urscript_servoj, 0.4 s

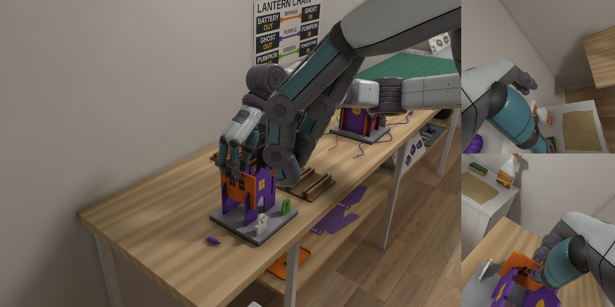R joints 90 29 -58 86 82 -66 -19, 809 10 162, 2 11 -99, 40 91 11, 0, tips 21 48 153, 29 67 155, 5 69 154. L joints 43 91 26 110 94 -97 21, 504 545 525, 0 0 -100, -100 0 0, 119, tips 21 14 152, 30 -130 154, 6 -130 154. Torso joints 469. Base. Camera 528 810 667, 31 -83 -47, -94 -34 -2
servoj([1.5722, 0.5144, -1.0122, 1.5090, 1.4291, -1.1570, -0.3386]) # right
rq_move(255) # right
set_thumb([0.021, 0.048, 0.153]) # right
set_index([0.029, 0.067, 0.155]) # right
set_middle([0.005, 0.069, 0.154]) # right
servoj([0.7587, 1.5883, 0.4499, 1.9262, 1.6369, -1.6978, 0.3659]) # left
rq_move(0) # left
set_thumb([0.021, 0.014, 0.152]) # left
set_index([0.030, -0.130, 0.154]) # left
set_middle([0.006, -0.130, 0.154]) # left
set_torso([0.469])
set_base([0.000, 0.000, 0.0000])

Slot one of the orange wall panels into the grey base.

servoj([1.5284, 0.5125, -1.0195, 1.5012, 1.4061, -1.1225, -0.3623]) # right
set_thumb([0.023, 0.066, 0.146]) # right
set_index([0.029, 0.055, 0.150]) # right
set_middle([0.006, 0.064, 0.151]) # right
set_base([0.000, 0.000, -0.0002])
